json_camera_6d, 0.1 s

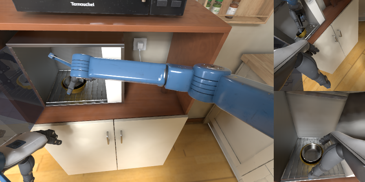R -306 -56 784, -51 51 69, 24 -69 69, 136, tips 21 -16 175, 34 149 177, 9 149 178, -14 58 90, -30 55 83. L -361 273 587, -7 69 72, -23 69 -69, 136, tips 21 16 175, 30 -149 177, 6 -149 178, -18 -150 173, -40 -147 146. Camera 1445, 6 -70 -71
{"right": {"position": [-0.306, -0.056, 0.784], "rotation": [-0.824, -0.517, -0.231, 0.237, -0.686, 0.689], "gripper": 0.136, "thumb": [0.021, -0.016, 0.175], "index": [0.034, 0.149, 0.177], "middle": [0.009, 0.149, 0.178], "ring": [-0.014, 0.058, 0.090], "little": [-0.030, 0.055, 0.083]}, "left": {"position": [-0.361, 0.273, 0.587], "rotation": [0.972, 0.207, -0.112, -0.226, 0.689, -0.688], "gripper": 0.136, "thumb": [0.021, 0.016, 0.175], "index": [0.030, -0.149, 0.177], "middle": [0.006, -0.149, 0.178], "ring": [-0.018, -0.150, 0.173], "little": [-0.040, -0.147, 0.146]}}

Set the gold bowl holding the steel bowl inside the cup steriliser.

{"right": {"position": [-0.300, -0.042, 0.740], "rotation": [-0.823, -0.529, -0.208, 0.261, -0.677, 0.688], "gripper": 0.136, "thumb": [0.021, -0.016, 0.176], "index": [0.034, 0.149, 0.177], "middle": [0.009, 0.150, 0.178], "ring": [-0.014, 0.058, 0.092], "little": [-0.030, 0.055, 0.084]}, "left": {"position": [-0.362, 0.273, 0.587], "rotation": [0.972, 0.208, -0.111, -0.226, 0.689, -0.689], "gripper": 0.136, "thumb": [0.021, 0.015, 0.175], "index": [0.030, -0.148, 0.177], "middle": [0.006, -0.149, 0.178], "ring": [-0.018, -0.150, 0.173], "little": [-0.040, -0.147, 0.146]}}
